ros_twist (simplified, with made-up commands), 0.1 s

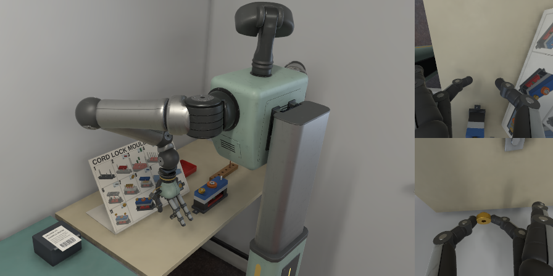R 382 -556 66, -3 -47 -88, 100 4 -6, 22, tips 0 -21 145, 23 90 139, 0 19 146, -23 89 140. L 289 155 93, 0 0 -100, 100 9 0, 42, tips 0 30 145, 23 -102 129, 0 -29 147, -23 -100 131. Base. Camera -600 1012 1018, 58 -69 -44, -74 -67 8

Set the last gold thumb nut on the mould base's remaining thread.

right_twist: {linear: {x: -0.053, y: 0.091, z: 0.029}, angular: {x: 0.07, y: 0.75, z: 1.29}}
right_gripper: {position: 0.007}
right_thumb: {thumb_x: 0.000, thumb_y: 0.000, thumb_z: 0.000}
right_index: {index_x: 0.000, index_y: 0.000, index_z: 0.000}
right_middle: {middle_x: 0.000, middle_y: 0.000, middle_z: 0.000}
right_ring: {ring_x: 0.000, ring_y: 0.000, ring_z: 0.000}
left_twist: {linear: {x: 0.000, y: 0.000, z: 0.000}, angular: {x: 0.00, y: 0.00, z: 0.00}}
left_gripper: {position: 0.042}
left_thumb: {thumb_x: 0.000, thumb_y: 0.000, thumb_z: 0.000}
left_index: {index_x: 0.000, index_y: 0.000, index_z: 0.000}
left_middle: {middle_x: 0.000, middle_y: 0.000, middle_z: 0.000}
left_ring: {ring_x: 0.000, ring_y: 0.000, ring_z: 0.000}
cmd_vel: {linear: {x: 0.000, y: 0.000}, angular: {z: 0.00}}
